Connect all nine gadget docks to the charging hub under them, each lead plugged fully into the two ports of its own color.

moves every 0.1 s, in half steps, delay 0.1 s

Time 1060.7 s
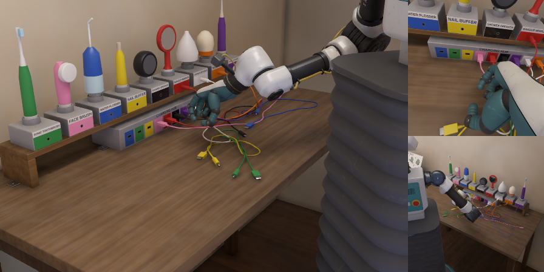C522 R498613555466589469433500574016t517525607i517569608m506544574r490541565l479539559e607555578

R517508472500442500500
R514518475500448500500
R508532482500468500500
R503540490500486500500
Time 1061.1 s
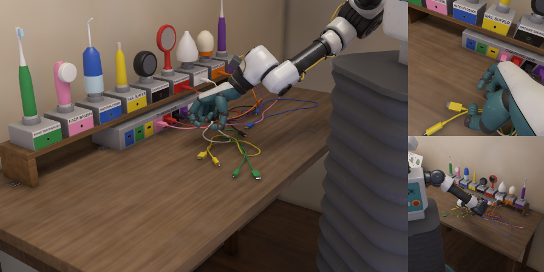C522 R501616550479589460411500546016t517525607i517569608m506544574r490541565l479539559e605547584

R500530494
hold
R497500499500500500500
hold
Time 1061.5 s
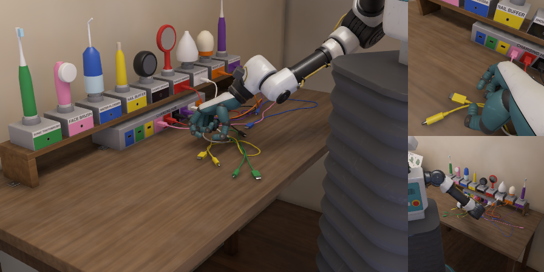C522 R502622549481589458409500541016t517525607i517569608m506544574r490541565l479539559e607553579

hold
R490506478500498500500
R477516457500496500500
R474526448
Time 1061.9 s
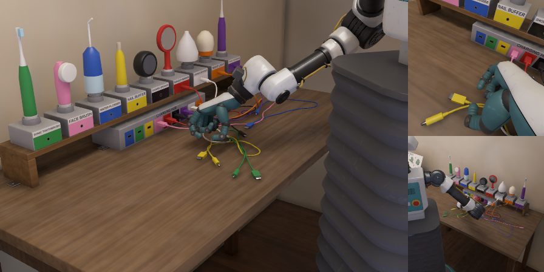C522 R501622548481589458408500540016t517525607i517569608m506544574r490541565l479539559e607555578

R477528455502496499500
R487530471
R494526489
R503518507
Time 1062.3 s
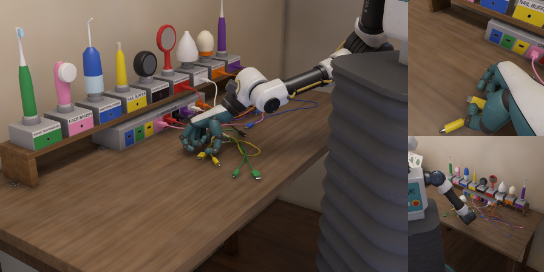C522 R497628540483589458407500538016t517525607i517569608m506544574r490541565l479539559e606567564

R506506517
R510502522
R510500520t499500500
R508500514
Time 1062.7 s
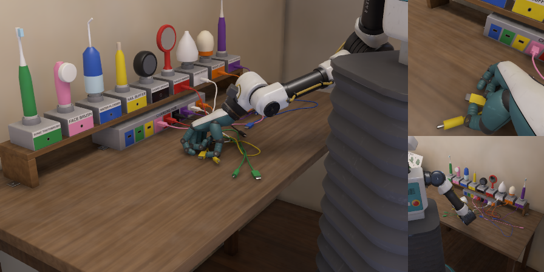C522 R498631542483589458407500538016t518525607i517569608m506544574r490541565l479539559e606566565

hold
hold
hold
hold
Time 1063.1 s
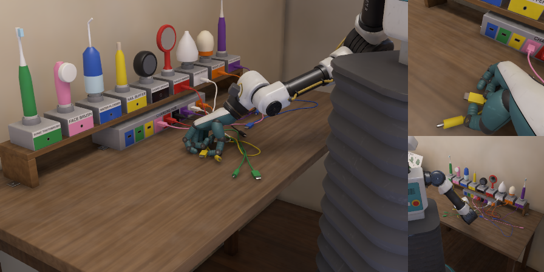C522 R499631544483589458407500538016t518525607i517569608m506544574r490541566l479539559e607565567

Rt498500500
hold
hold
Ri500499500
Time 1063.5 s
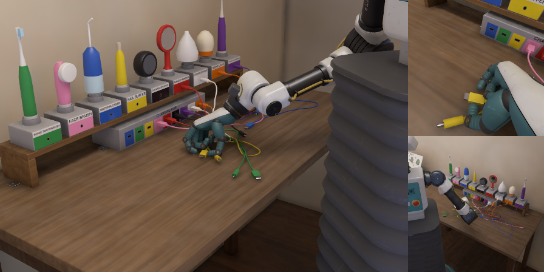C522 R499631544483589458407500538016t517525606i517569608m506544574r490541566l479539559e607565567

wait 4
Ri500501500
Rt500505500i501495500
hold
R499500498500500500500
Rt500503500i500495500
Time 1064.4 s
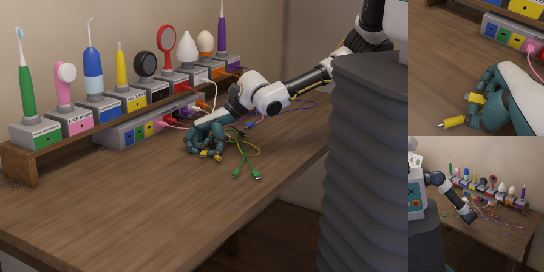C522 R499631544483589458407500538011t518528607i518565608m506544574r490541566l479539559e607565567

Ri500495500
Rt499503500i500495500
Rt500504500i501495500
Rt500503499i501497499
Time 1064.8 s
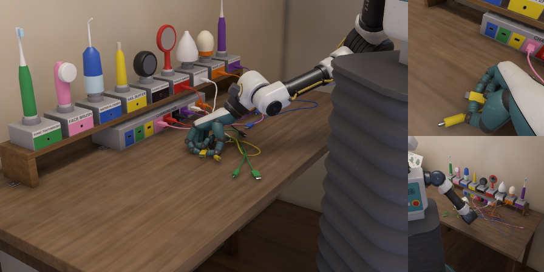C522 R499631544483589458407500538007t518530607i518560608m506544574r490541566l479539559e607565567

R499498498t500508496i501492496m500500497r500500498l500501498
Rt500513494i502488493r500500497l501500497
Rt500512495m500500497
Rt500510495i502489494m500500497r500500497l501501497
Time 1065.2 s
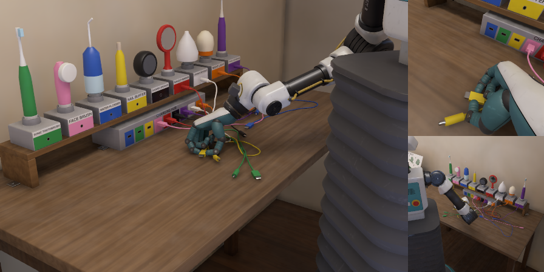C522 R499631545483589458407500538005t518531607i518559608m507544572r490541564l479539558e607565567

Rt500506497i502493497m500500497r500500497l501501498
Rm500500497l500500498
Rm500500497r500500497l500500498
Ri501492496m500500497l500500498
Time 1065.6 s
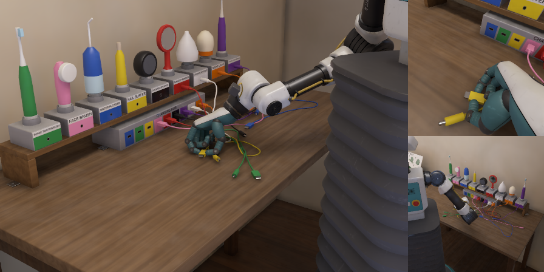C522 R499631545483589458407500538005t519532607i519559609m507544568r490540560l479540555e607565567

R495498498500504500500
R490494497500512500500m500500497r500501498l500501498
R487492499500518500500
R485490499500520500500
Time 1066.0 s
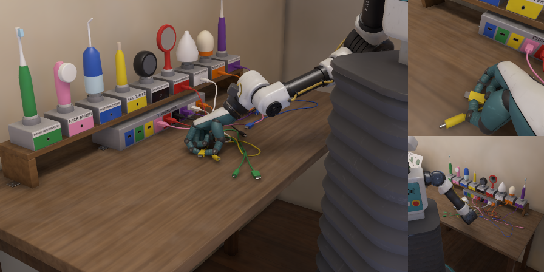C522 R498630545481589459410500543005t519532607i519559609m507544565r490541558l479540552e607566565

R485494499500520500500m500501498r500501499l500501499
R487498499500520500500
R487500499500520500500
R487502499502520499500r499501499
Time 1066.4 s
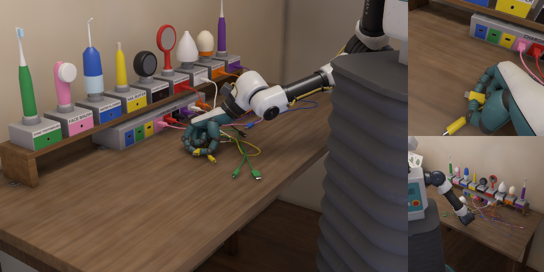C522 R495630545475589462416500555005t519532607i519559609m507545563r490542557l478542551e606570560

R487502501502520499500
R487502499500520500500
R489500500500514500500t499505497i500494496m500500501r500500501l500500501
Rt499500499i500501498m500499505r500499504l500500503
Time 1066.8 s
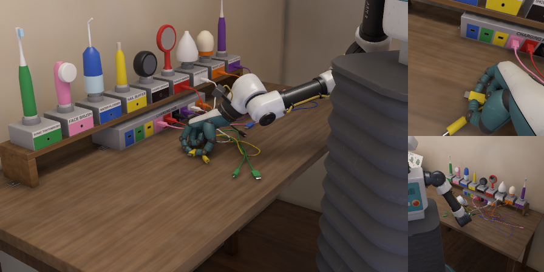C522 R492630545470589465425500566005t519532607i519559609m507545563r490543556l478542551e604573555

R500494500500502500500t499495500i499507499m500501508r500498508l501498506
R503492503t499493501i499509499m500499510r500499505l501498507
R507490506t499493501i499508500
R510490509t499495500i499504500r500500502l500499503
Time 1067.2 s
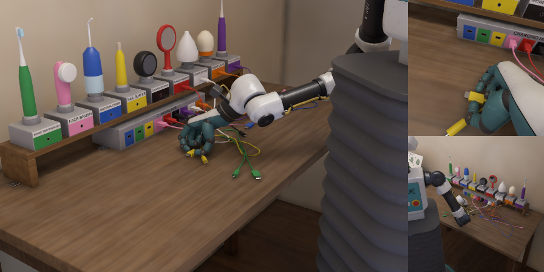C522 R492630546470589466426501567012t518528607i518565608m507545570r490541562l479540557e604573555

R509492507t500499499
Rt500501499r500500502
Rr500500502
R499498498
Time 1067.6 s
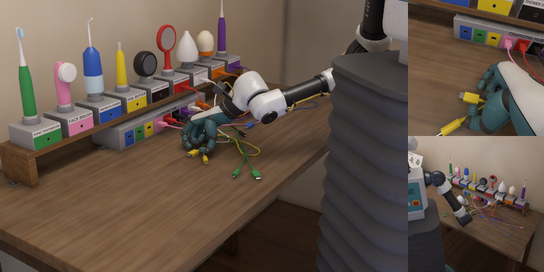C522 R494629548469589466426501567017t517525606i517569608m507543574r490541565l478539559e606571558

hold
hold
hold
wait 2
R497500499502494499500
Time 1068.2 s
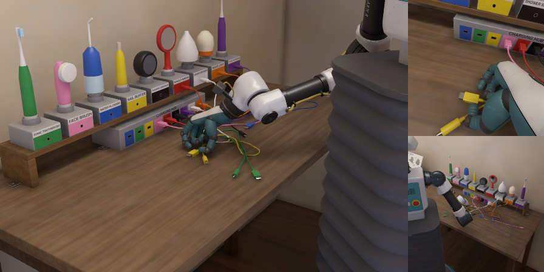C522 R494629548469589466426501567016t517525606i517569608m507543574r490541566l478539560e606571558

R497502499502488499500t500503499i500496499r500500499l501500499
R497506499502490499500t500502500i500498500r500499500l501500500
R499510498500494500500t500504499i501496499m500500499r500500499l501500499
Rt500499500i500500501m500500501r500500501l500500501
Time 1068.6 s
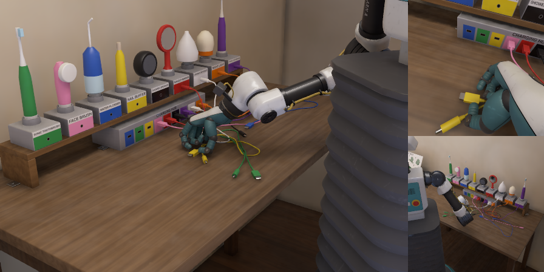C522 R494630548472589465422500563013t517527606i517567607m507543574r490540565l479539559e605570559

R501502497t500503499i501495499m500500499r500500499l500500499
Rt500499501i500501501m500500501r500500501l500500501
hold
Rt499498502
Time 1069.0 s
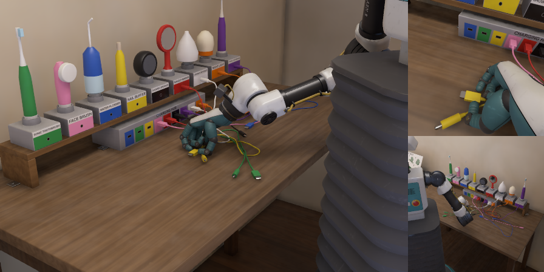C522 R494631548472589464422500562010t518529605i518564607m507543574r490540565l479539559e605570559

Rt499502501i500496500
Rt499503501i500495500
Rt500504501i501495500
Rt500504500i501495500
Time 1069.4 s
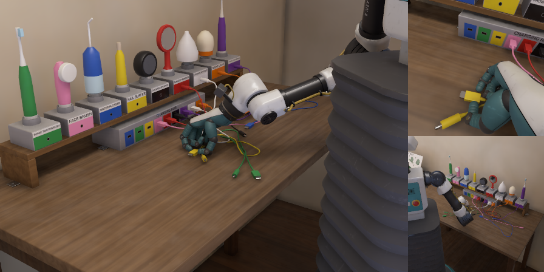C522 R494630548472589464422500562009t518529606i518563608m507543574r490540566l479539560e605570559

R497500499i501495500
Rt500500499i500498499
Rt500505497i501494496m500500498r500500498l500501498
Rt501511495i502489494m500500497r500500497l501500497
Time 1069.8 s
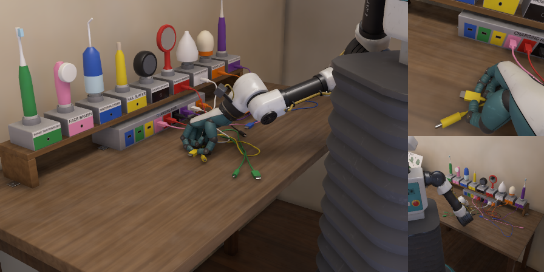C522 R494631548472589464422500562006t518530607i519560609m507543574r490540566l479539560e605570559

Rt500513494i502487493m500500497
Rm500500497r500500497l501501497
Rt500513494m500500497r500500497l501500497
Rm500500497
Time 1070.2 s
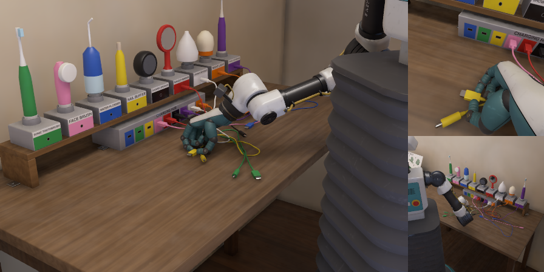C522 R494631548472589464422500562005t519532606i518560608m507544571r490540563l479539557e605570559

Rm500500497r500500497l500500498
hold
R497494499t501517491i504483490m500500497r500501497l500500498
R494480502t502521488i505479487m500500497l500501498
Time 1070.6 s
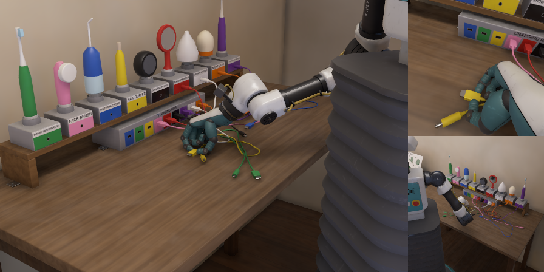C522 R494631548472589464422500562005t519532607i518560608m507544567r490540559l479540554e605570559

R488464509502506499500t502522487i505479486m500500497r500501498
R484456521503520501500i505478485m500501498r500501498
R486458531501536502500m500501498l500501499
R492468535501546502500
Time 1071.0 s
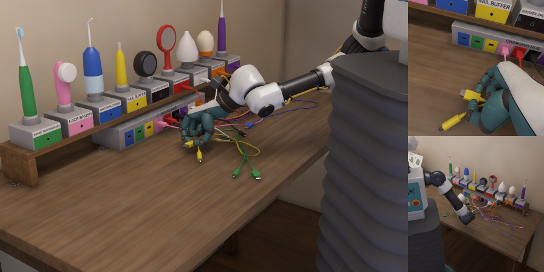C522 R492624551469589468428500569005t519532607i518559609m507544564r490542557l479541552e604569562

R498478533502552499500t501523486r499501499l500501499
R499484532502554499500
R499486532502554499500
R499486532502556499500
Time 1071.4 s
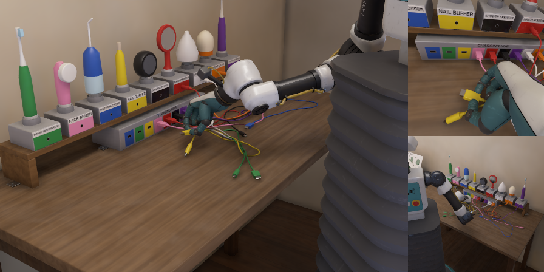C522 R491620559459589481457499590005t520532607i518559609m507545563r490542556l478542551e601571559

R499486530502554499500
R500486528502550499500
R499488526502544499500
R499490520502536499500
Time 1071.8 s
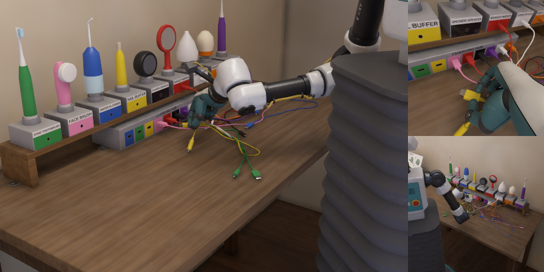C522 R491618566455589497492499600005t520532607i518559609m507545563r490542556l478542551e595575553

R499492513502524499500
hold
R500496500500504500500
hold
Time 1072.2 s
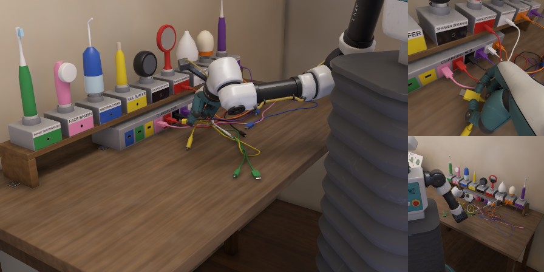C522 R490617569456589505506498600005t520532607i518559609m507545563r490542556l478542551e590576550

hold
hold
hold
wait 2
B502502500
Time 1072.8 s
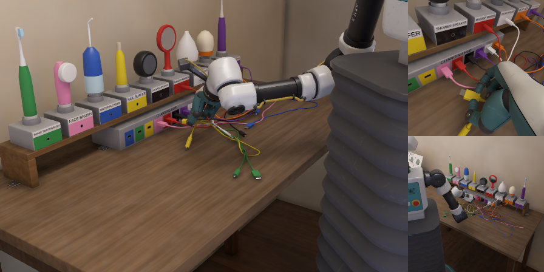C522 R491617569456589505507498600005t520532607i518559609m507545563r490542556l478542551e590576550

B510509501
B521519502
B530527503
B531528504
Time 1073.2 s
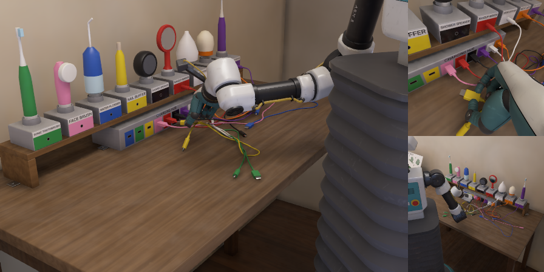C522 R488617565455589504506499600005t520532607i518559609m507545563r490542556l478542551e587576545

B525523503
R503498503 B512511501
hold
hold
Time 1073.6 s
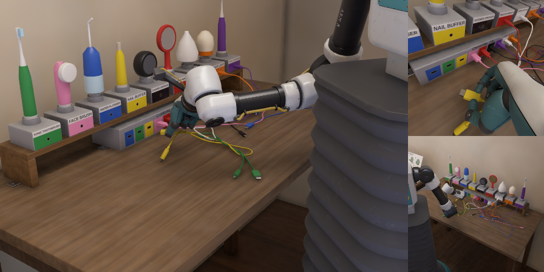C522 R477617549456590505506497600005t520532607i518559609m507545563r490542556l478542551e579576533

hold
hold
hold
hold
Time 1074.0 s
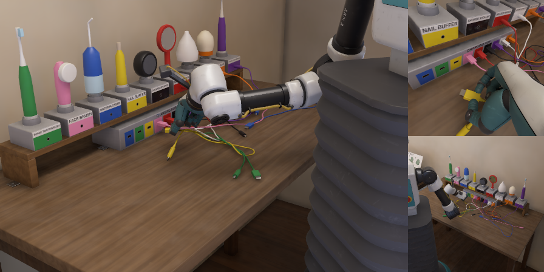C522 R480617553455589504506499600005t520532607i518559609m507545563r490542556l478542551e579576534

hold
hold
hold
hold
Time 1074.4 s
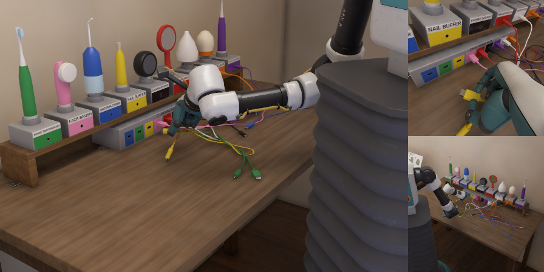C522 R479617552456589504506498600005t520532607i518559609m507545563r490542556l478542551e579576534

hold
hold
hold
hold
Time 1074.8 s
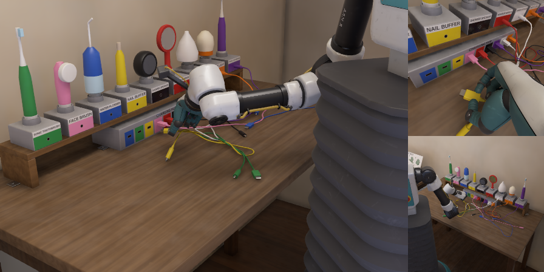C522 R479617552456589504506498600005t520532607i518559609m507545563r490542556l478542551e579576534

R500500506500512500500
R499504515500528500500
R498506524502542499500
R498508529502550499500
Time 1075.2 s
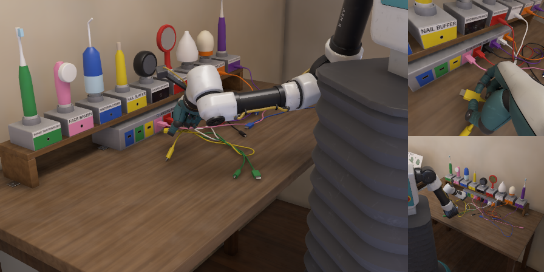C522 R479618554456589509518498598005t520532607i518559609m507545563r490542556l478542551e575577531

R497510533502556499500
R495512534502556499500
R486514537502548499500
R477518541500538500500
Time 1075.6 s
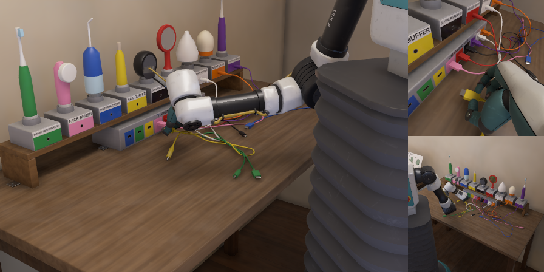C522 R479621562463589526553497585005t520532607i518559609m507545563r490542556l478542551e561576527

R469514537500524500500
R468508529
R478500515
hold
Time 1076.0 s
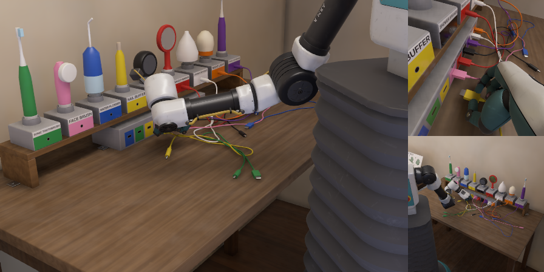C522 R472624569468589531565497576005t520532607i518559609m507545563r490542556l478542551e551573526

hold
hold
hold
hold
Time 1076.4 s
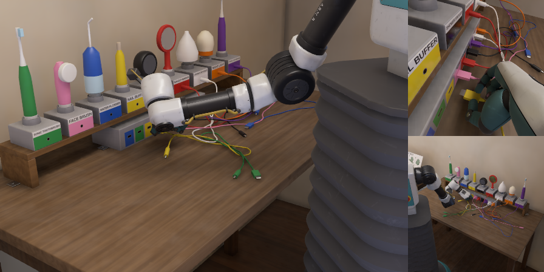C522 R472624570467589531564497577005t520532607i518559609m507545563r490542556l478542551e550573526

R491494505499498496500
R484492510495496491500
R481492511495496491500
R484494508
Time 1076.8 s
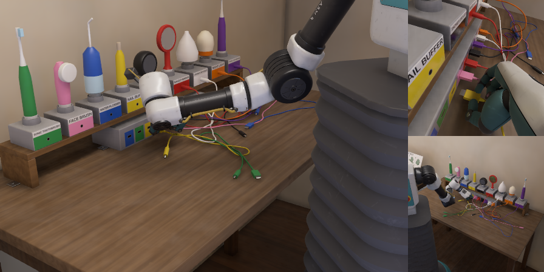C522 R470623571470591528563497578005t520532607i518559609m507545563r490542556l478542551e547571526

R489496504499498496500
R492496503
R497496503500500500500
R497496503
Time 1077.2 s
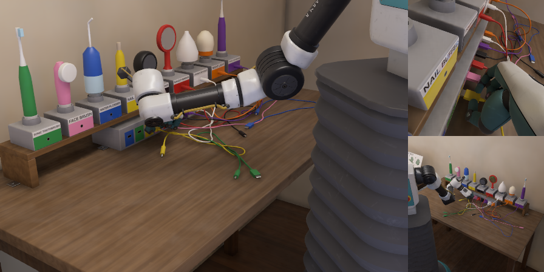C522 R468623572472592527562496578005t519532607i518559609m507545563r490542556l478542551e544570526

hold
hold
R496496501
hold
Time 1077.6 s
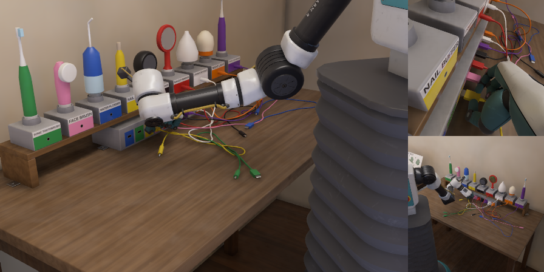C522 R468623572472592527562496578005t519532607i518559609m507545563r490542556l478542551e544570525

hold
R498496501
hold
hold
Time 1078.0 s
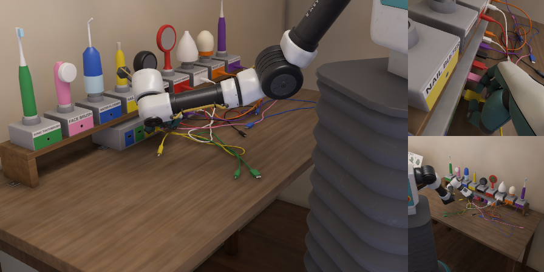C522 R467623572472592527562496578005t519532607i518559609m507545563r490542556l478542551e544570525

hold
hold
hold
R497498503t503526483i506476482r500501500
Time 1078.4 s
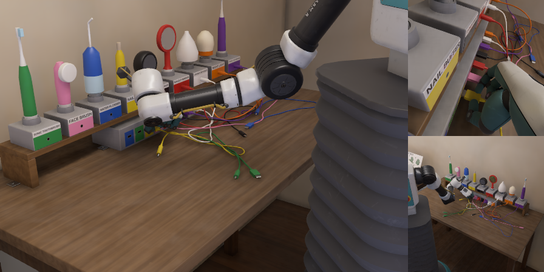C522 R467623572472592527562496578005t519532607i518559609m507545563r490542556l478542551e544570525

R493498505t504529479i507473478
R491498505t504530478i507473477
R490498508
Ri507472477
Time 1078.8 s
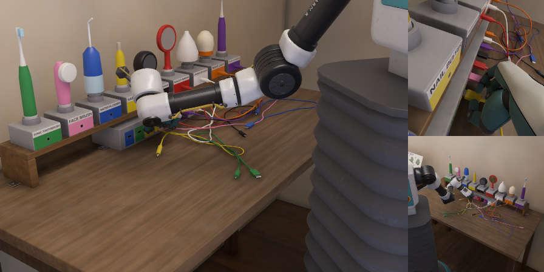C522 R467623573472592527562496578005t518532607i518559609m507545563r490543556l478542551e543570525

hold
hold
hold
R497498503t503521487i505479486
Rt500505498i501494498
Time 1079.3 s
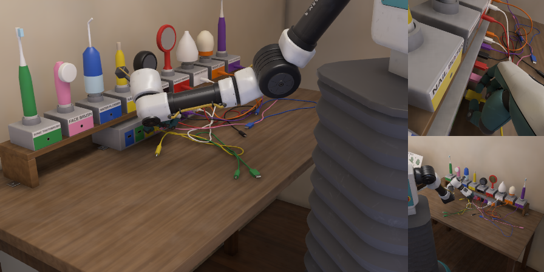C522 R466623573472592527562496578004t518533607i518559609m507545563r490543556l478542551e542569525

R498498501t500498500i500501500
R500498500t500496501i499504500
R501498497t500494501i499507499m500500501r500499501l500500501
R505498496t500495501i499507499m500499505r500498503l500498504
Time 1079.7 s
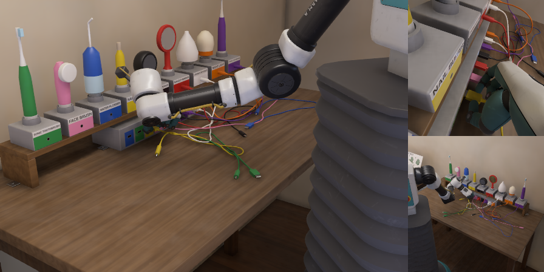C522 R466623573472592527562496578009t518529608i518562608m507545563r490543556l478542551e542570525

R511498494500498500500t500499498m500498507r501497505l500499503
R514498491499496503500t500502498i500504499m500498508r500498506l501498505
R521498488498492505500m499500506r500500504l501500503
R525498487496490508500i500500499m499501504r500500502l500500503
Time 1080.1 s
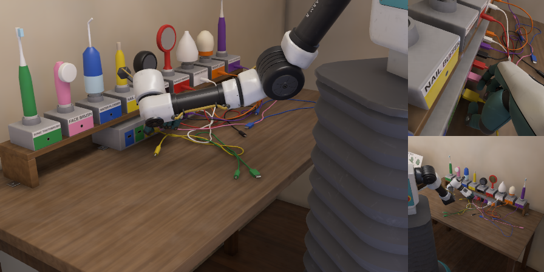C522 R468623571470592526560497580012t518528606i517568607m507542572r490540562l478540556e547571527

R520498491i500498501r500500502l500500502
Ri500497501m500500502r500500502
Rr500500502
Rr500500502l501500501
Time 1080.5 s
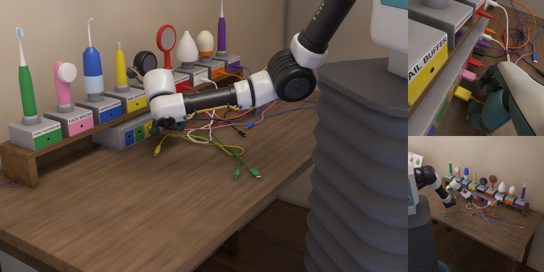C522 R471624570467591524558500582011t518529606i517566608m506543574r490540565l478540558e552573528

hold
R499500498
R499504496l500499501
R498506494t500504500i501495500
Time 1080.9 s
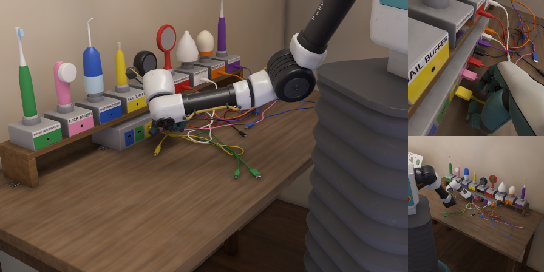C522 R470624570467591524558500582010t518529606i517566608m506543574r490540566l479540559e551573528

R499504496
Rt500504500i501495500
R501498497i500494500
Ri500495500
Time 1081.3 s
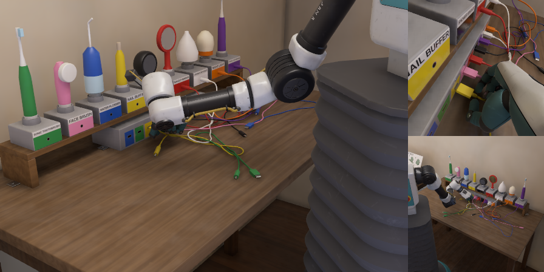C522 R470625570467591524558500582003t518533606i518560608m506543574r490540566l478539560e551573527

Rt499498500i500494500
R500496500t500496500i501494499
R498496501i501494499
R496496501t500503499i500498498m500501499
